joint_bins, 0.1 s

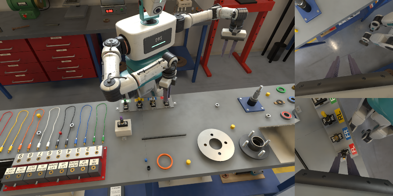R joints 88 34 -83 123 92 -95 62, 345 -99 59, 0 0 -100, -44 90 0, 23. L joints 92 81 -71 115 -81 108 -18, 360 400 142, 0 0 -100, -79 -61 0, 34. Torso joints 350. Base. Camera 839 -594 797, -55 40 -73, 61 79 -3

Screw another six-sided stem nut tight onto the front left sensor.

130 128 125 128 129 130 87 46 128 128 128 128 128 128 128 68 129 128 128 128
